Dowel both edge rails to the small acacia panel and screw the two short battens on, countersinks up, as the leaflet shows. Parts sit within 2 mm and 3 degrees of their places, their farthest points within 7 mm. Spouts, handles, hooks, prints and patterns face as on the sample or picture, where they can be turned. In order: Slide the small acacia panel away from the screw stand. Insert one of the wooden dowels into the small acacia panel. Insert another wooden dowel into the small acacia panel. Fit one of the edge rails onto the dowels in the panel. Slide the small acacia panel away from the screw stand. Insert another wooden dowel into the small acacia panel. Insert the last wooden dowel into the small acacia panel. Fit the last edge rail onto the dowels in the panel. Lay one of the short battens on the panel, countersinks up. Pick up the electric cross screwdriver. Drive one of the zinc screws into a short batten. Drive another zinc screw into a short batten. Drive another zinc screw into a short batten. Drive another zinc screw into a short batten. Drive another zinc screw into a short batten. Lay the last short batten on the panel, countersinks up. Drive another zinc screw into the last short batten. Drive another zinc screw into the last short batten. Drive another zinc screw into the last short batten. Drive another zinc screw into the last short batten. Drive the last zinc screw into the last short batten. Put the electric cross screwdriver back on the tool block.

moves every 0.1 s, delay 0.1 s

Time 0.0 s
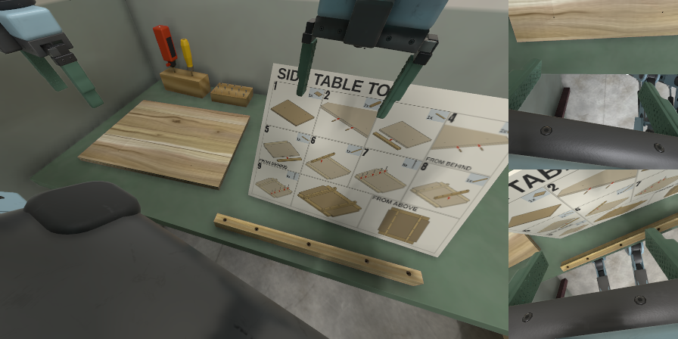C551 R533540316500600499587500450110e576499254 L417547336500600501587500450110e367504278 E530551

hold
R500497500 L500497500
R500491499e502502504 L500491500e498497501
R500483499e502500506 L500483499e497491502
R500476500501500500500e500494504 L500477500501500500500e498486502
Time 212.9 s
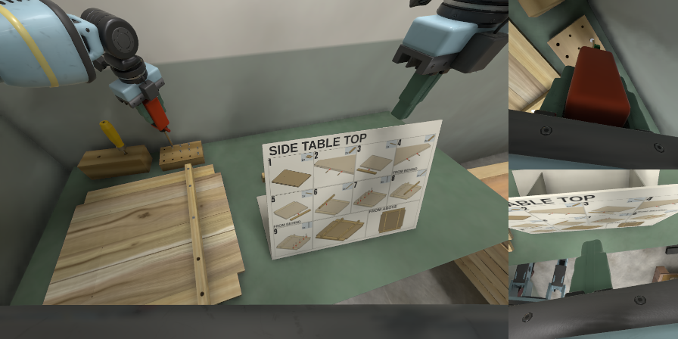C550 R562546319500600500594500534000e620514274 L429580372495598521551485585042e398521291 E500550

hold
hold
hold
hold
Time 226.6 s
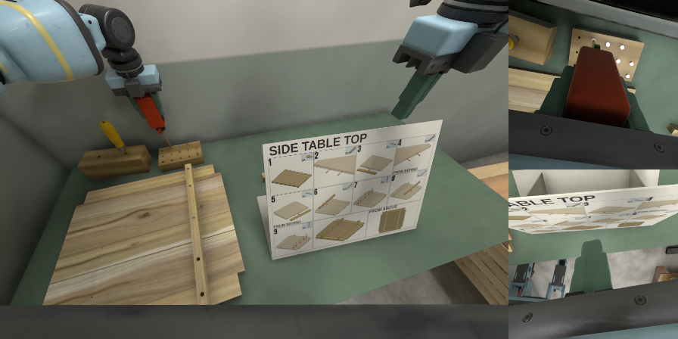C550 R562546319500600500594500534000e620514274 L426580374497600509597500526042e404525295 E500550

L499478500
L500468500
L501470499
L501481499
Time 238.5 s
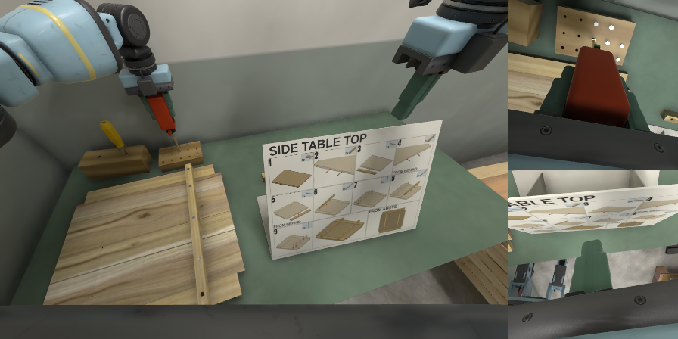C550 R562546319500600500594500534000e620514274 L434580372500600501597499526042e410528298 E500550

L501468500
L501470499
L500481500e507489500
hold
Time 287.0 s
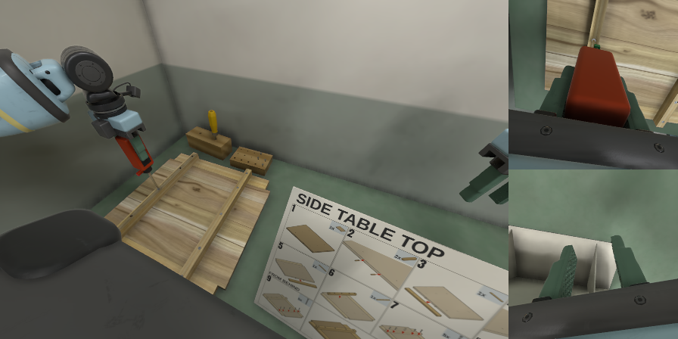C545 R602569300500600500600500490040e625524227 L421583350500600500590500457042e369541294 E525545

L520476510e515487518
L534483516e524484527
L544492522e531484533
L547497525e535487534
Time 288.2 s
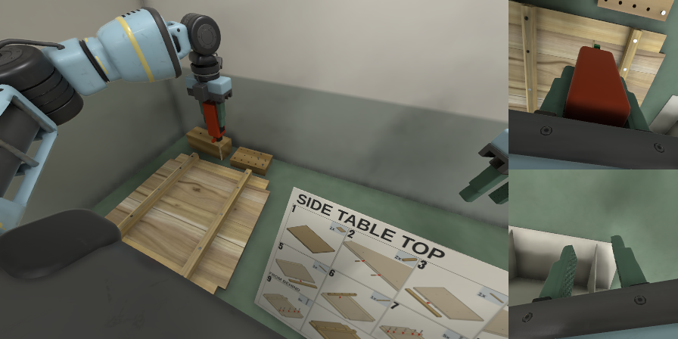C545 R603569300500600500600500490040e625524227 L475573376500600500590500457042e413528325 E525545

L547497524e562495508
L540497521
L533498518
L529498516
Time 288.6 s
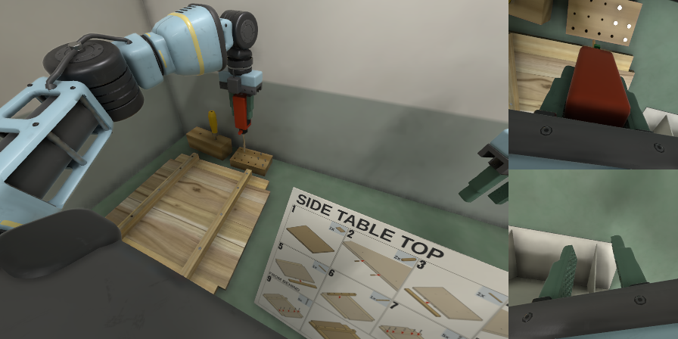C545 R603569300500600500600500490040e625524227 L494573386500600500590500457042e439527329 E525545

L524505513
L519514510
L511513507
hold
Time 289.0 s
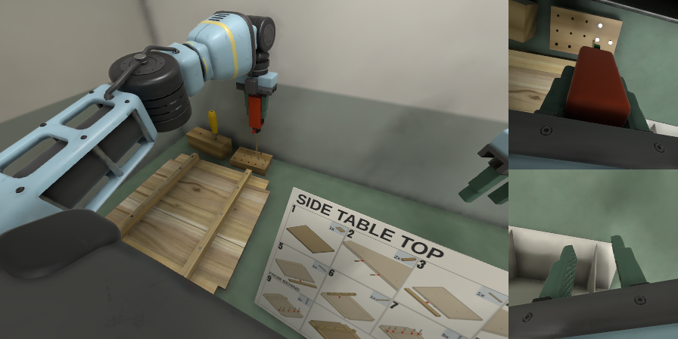C545 R603569300500600500600500490040e625524227 L504577390500600500590500457042e461530326 E525545

hold
hold
hold
hold
L502508495
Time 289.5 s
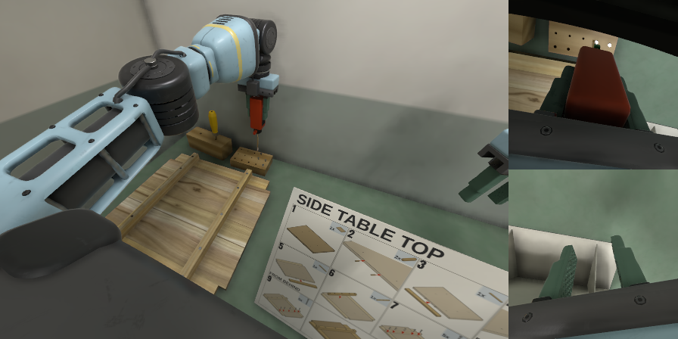C545 R603569300500600500600500490040e625524227 L505577391500600500590500457042e464531325 E525545

L503516491
L502515493499500500500
L501509497
L501506499
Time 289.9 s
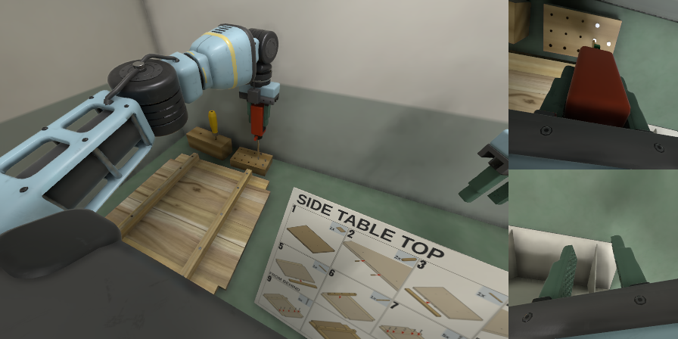C545 R603569300500600500600500490040e625524227 L505582389500600500590500457042e459533327 E525545

L500507499
L499507500
hold
hold
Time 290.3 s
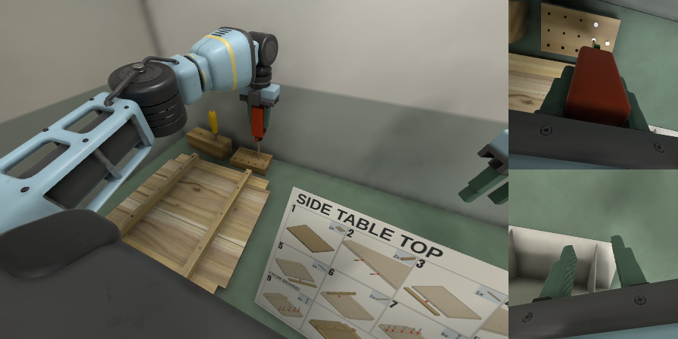C545 R603569300500600500600500490040e625524228 L506584389500600500590500457042e458534328 E525545

hold
hold
hold
hold
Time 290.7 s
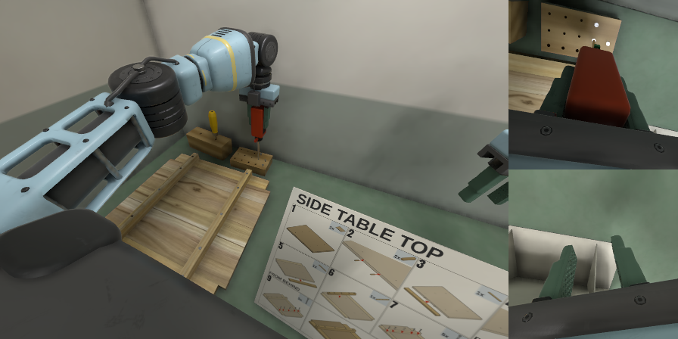C545 R603570300500600500600500490040e625524228 L506584389500600500590500457042e458534328 E525545

L500492500
L500478500
L500467500
L501469499
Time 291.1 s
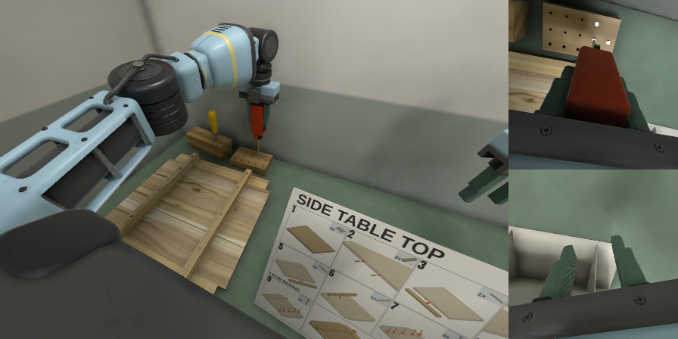C545 R603569300500600500600500490040e625524227 L505580388500600499590500457042e459532327 E525545

L500482500
L500494500
hold
hold
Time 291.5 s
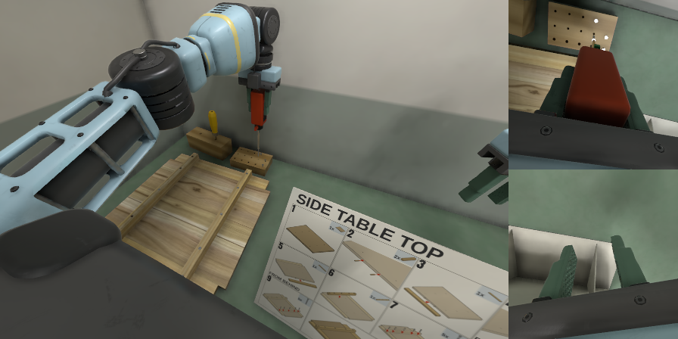C545 R603569300500600500600500490040e625524227 L505572388500600500590500457042e462529326 E525545

L486495497e472493505
L472492493
L461492491
L454492490
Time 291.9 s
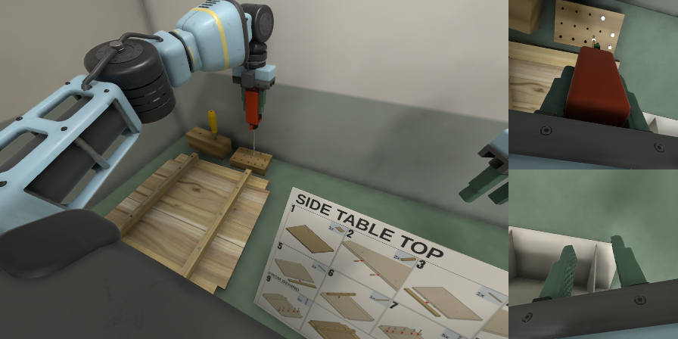C545 R602569300500600500600500490040e625524227 L499570387499600500590501457042e451526328 E525545

L449493489
L446495489e442497494
L445496490e446497490
L445497490
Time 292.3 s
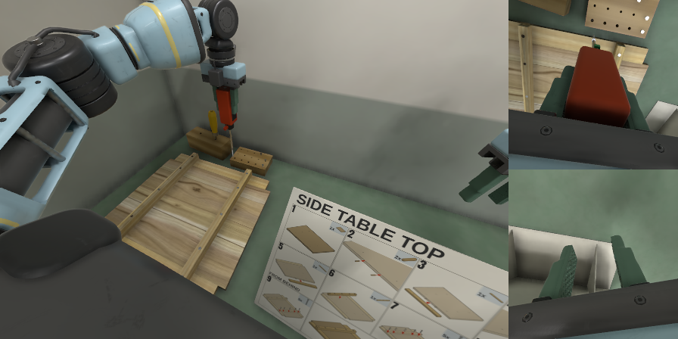C545 R603569300500600500600500490040e625524227 L478568383500600500590500457042e425525328 E525545

L446498490500500500500
L447498491
L447497491
L446496490
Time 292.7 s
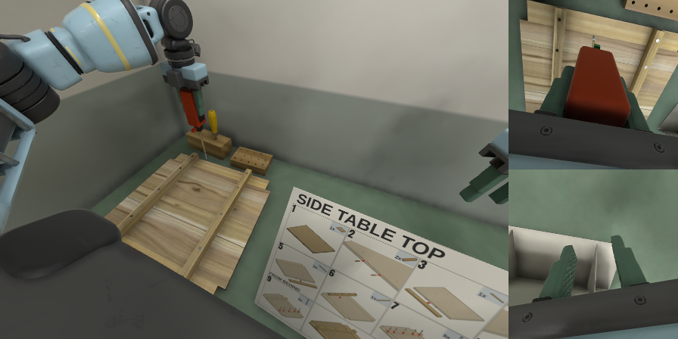C545 R603569300500600500600500490040e625524227 L454567379500600501590500457042e404527322 E525545

L451499491e468505482
L465509493e476506485
L480514496e484506489
L491509499500500500500
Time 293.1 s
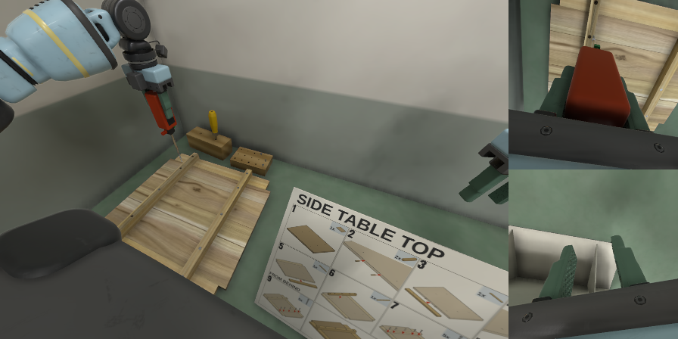C545 R603569300500600500600500490040e625524227 L434568376500600501590500457042e390530314 E525545

hold
L501499500
hold
hold
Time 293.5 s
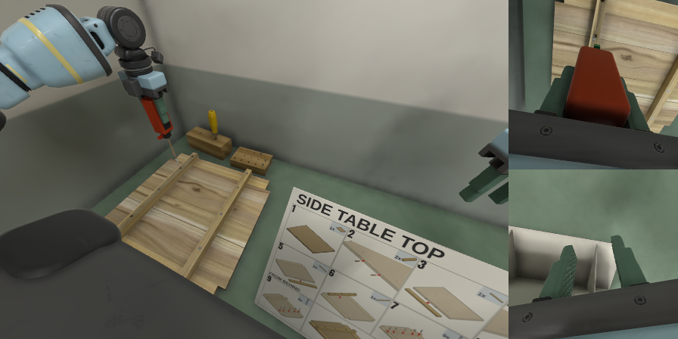C545 R603569300500600500600500490040e625524227 L432570375500600500590500457042e388531313 E525545

L502503499
L503507498
L501510498
L500513499499500500500
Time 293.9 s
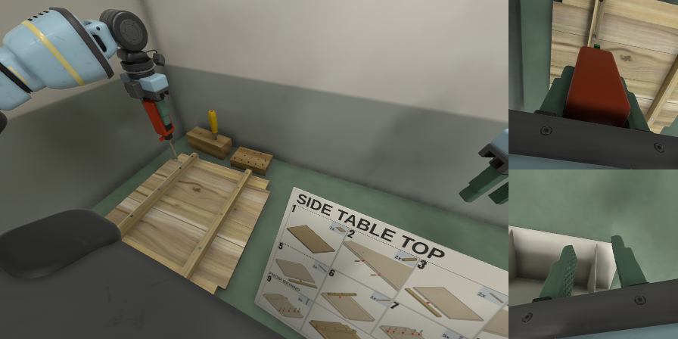C545 R603569300500600500600500490040e625524227 L432572375500600501590500457042e388531313 E525545

L500515499
L500515500
L500513500
L500510500
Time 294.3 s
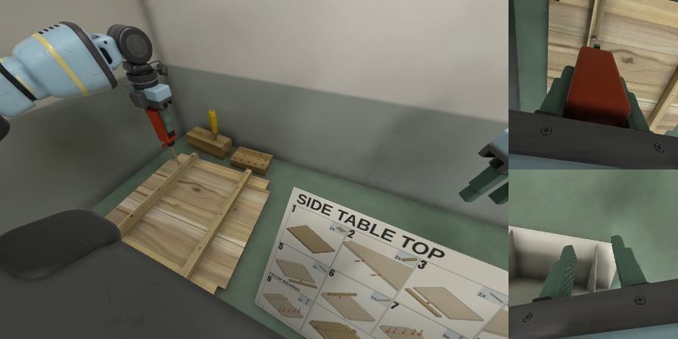C545 R603569300500600500600500490040e625524227 L432579375500600500590500457042e387533313 E525545

L500508499
L500509500
L500509500500500500500
hold
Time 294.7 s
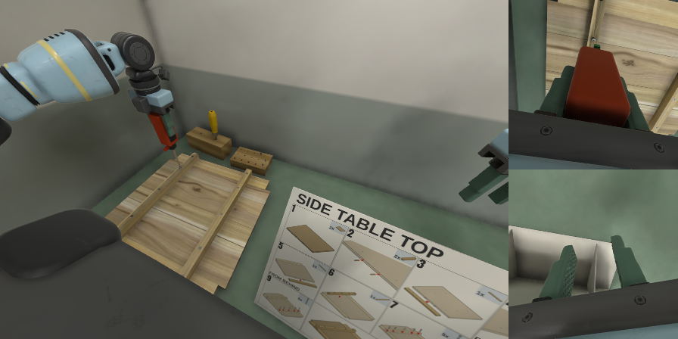C545 R603569300500600500600500490040e625524228 L433581375500600500590500457042e387534313 E525545

L499509500
L499510500
hold
hold
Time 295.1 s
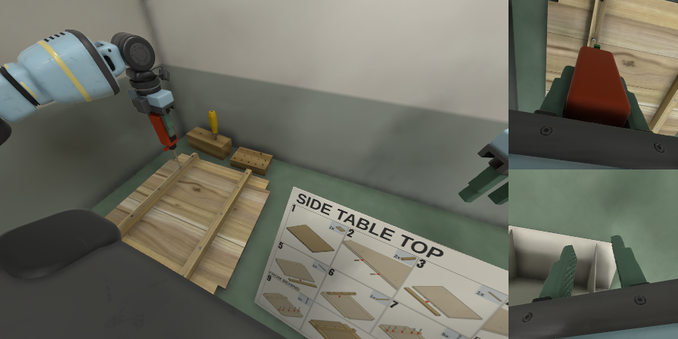C545 R603569300500600500600500490040e625524228 L433581375500600501590501457042e387535313 E525545

L500510501
L500510501
L500510500
L500510500
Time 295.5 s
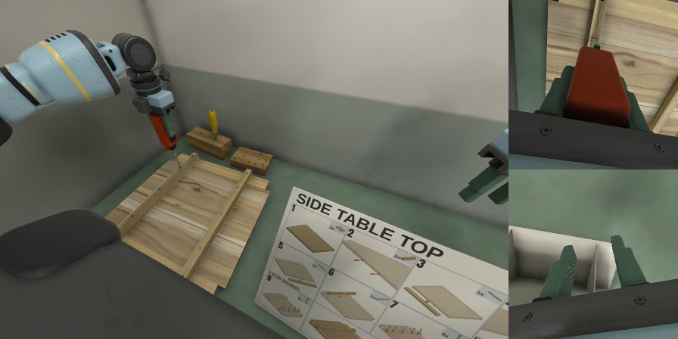C545 R603569300500600500600500490040e625524228 L432582375499600501590501457042e387535313 E525545

hold
L500510501
L500510501
L500511500
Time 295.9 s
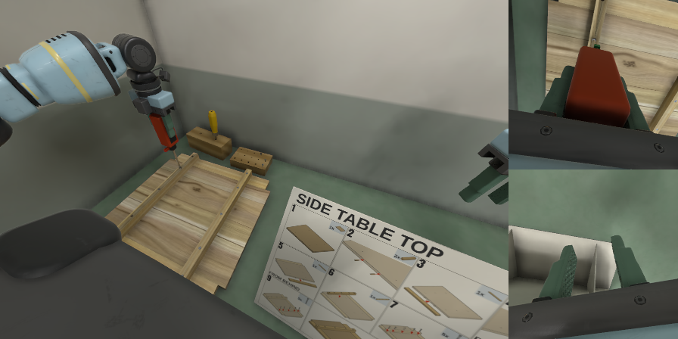C545 R603569300500600500600500490040e625524228 L432582375499600501590501457042e387535313 E525545

hold
hold
L500511501
hold
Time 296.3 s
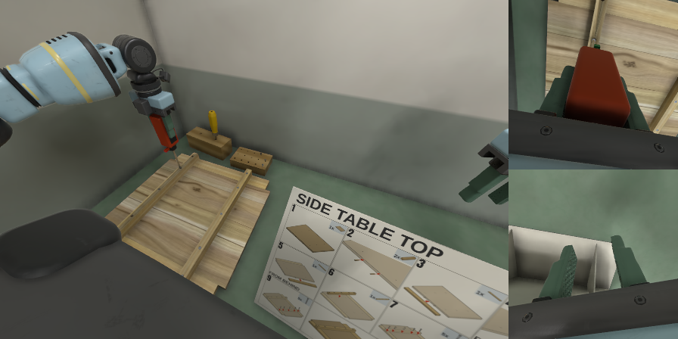C545 R603569300500600500600500490040e625524228 L432582375499600501590501457042e387535313 E525545

L500511500
hold
L500511501
L500511501
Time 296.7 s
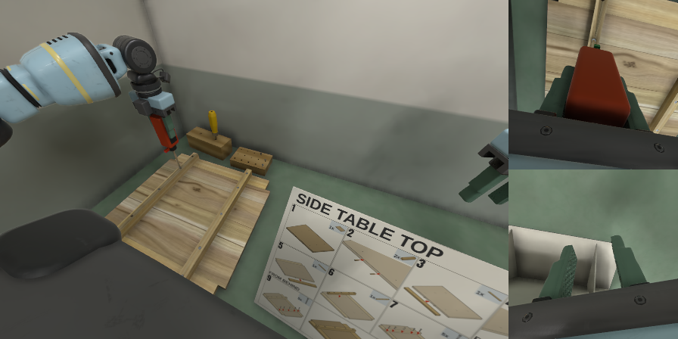C545 R603569300500600500600500490040e625524228 L432583375499600501591501458042e387535313 E525545

hold
L500511500
hold
hold
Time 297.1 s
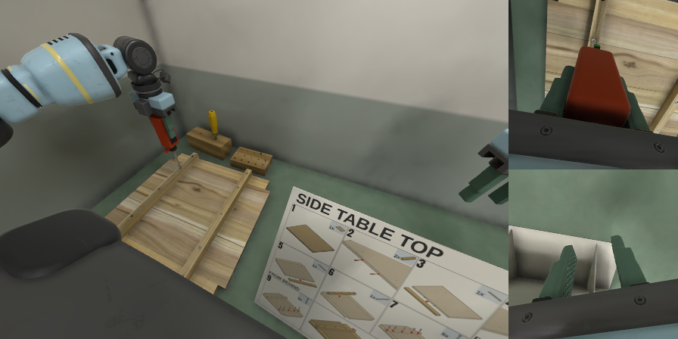C545 R603569300500600500600500490040e625524228 L432583375499600501591501458042e387535313 E525545

hold
hold
L500510501
hold
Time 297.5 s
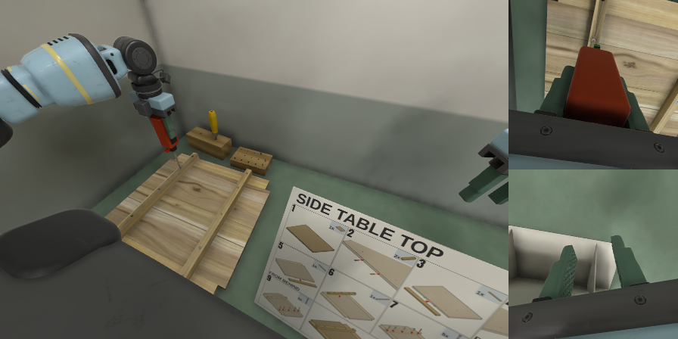C545 R603569300500600500600500490040e625524228 L432583375499600501591501458042e387535313 E525545

hold
hold
hold
L500501500
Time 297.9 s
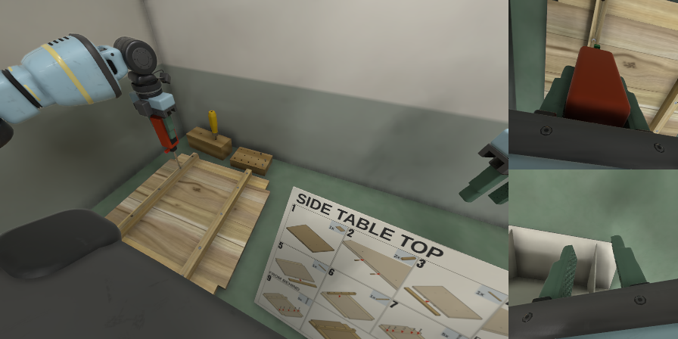C545 R603569300500600500600500490040e625524228 L432583375499600500591501458042e387535313 E525545

L501491500
L509481501
L521475501e514487508
L536481502501500500500e520488512
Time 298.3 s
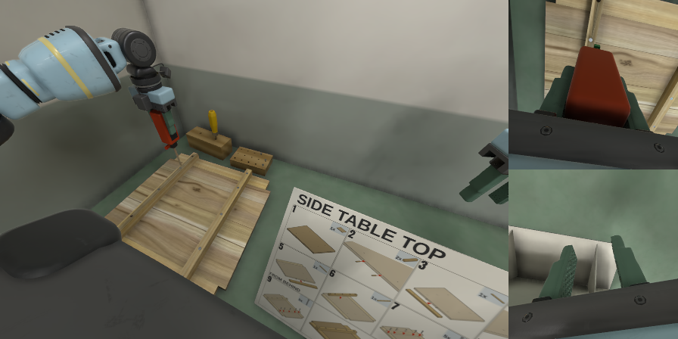C545 R603569300500600500600500490040e625524227 L435578375500600500590500457042e388534313 E525545

L547489504502500500500e527490516
L552494504502500499500e530493517
L552493504e533492516
L552494503501500499500e535493515
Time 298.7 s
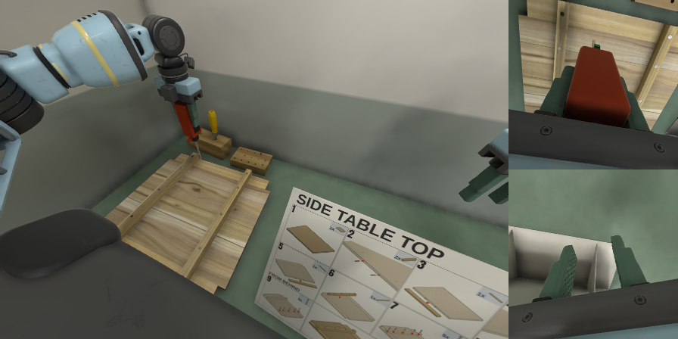C545 R603569300500600500600500490040e625524227 L455574376501600502590500457042e399530320 E525545

L552493504502500499500e538492514
L551493509502500499500
L548496514502500499500
L547498520502500499500
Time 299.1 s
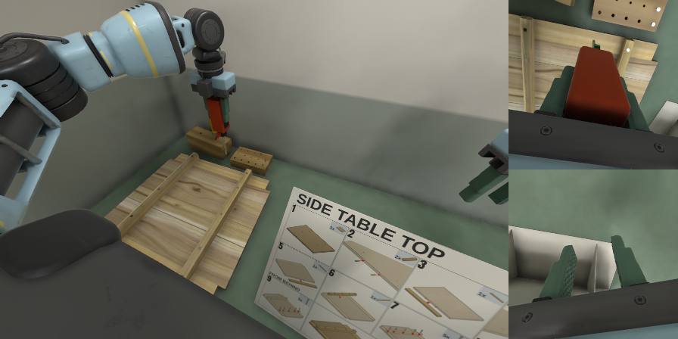C545 R603569300500600500600500490040e625524227 L478571379502600504590500457042e416526326 E525545

L546503523502500499500
L542504522
L538504521502500500500
L532508518502500500500
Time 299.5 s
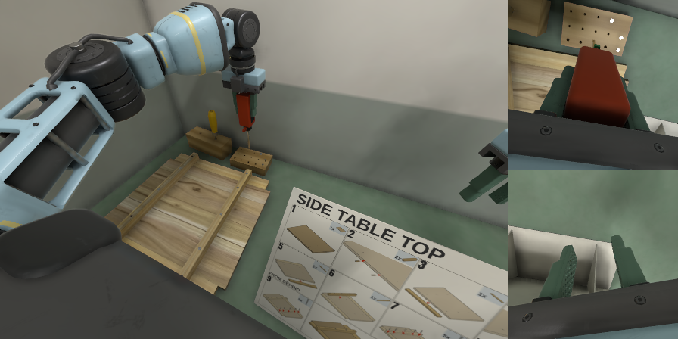C545 R602569300500600500600500490040e625524227 L497572388503600506590499457042e440527329 E525545

L523516513502500499500
L512516508
L503509504
hold
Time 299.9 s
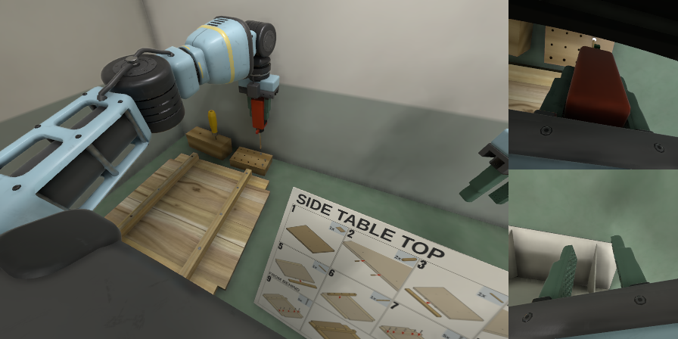C545 R602569300500600500600500490040e625524227 L506578393504600508590499457042e457531327 E525545

hold
hold
L501505498500500501500
L502510496
L501511496
